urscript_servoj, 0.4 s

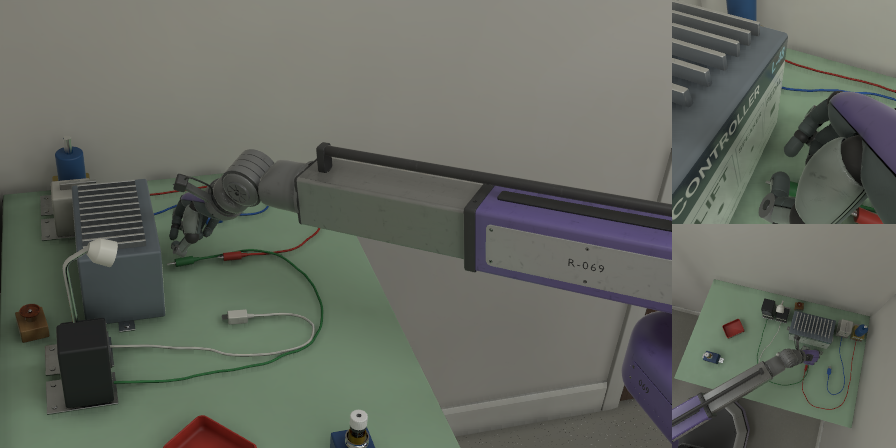R joints 47 82 234 -11 -42 63, 638 -620 39, 49 5 -87, -6 -99 -9, 3, tips 18 31 104, 18 64 105, 7 34 80, -9 30 73, -18 31 65. Torso joints 663. Base. Camera 831 655 961, -29 -77 -56, -95 32 5
servoj([0.8179, 1.4357, 0.234, -0.1930, -0.7294, 1.1059])
rq_move(248)
set_thumb([0.018, 0.031, 0.104])
set_index([0.018, 0.064, 0.105])
set_middle([0.007, 0.034, 0.080])
set_ring([-0.009, 0.030, 0.073])
set_little([-0.018, 0.031, 0.065])
set_torso([0.663])
set_base([0.000, 0.000, 0.0000])

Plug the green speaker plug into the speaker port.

servoj([0.8280, 1.4293, 0.223, -0.1897, -0.7061, 1.0859])
rq_move(251)
set_thumb([0.018, 0.032, 0.104])
set_index([0.018, 0.063, 0.105])
set_middle([0.006, 0.036, 0.087])
set_ring([-0.009, 0.031, 0.078])
set_little([-0.018, 0.031, 0.070])
set_base([0.000, 0.000, -0.0003])
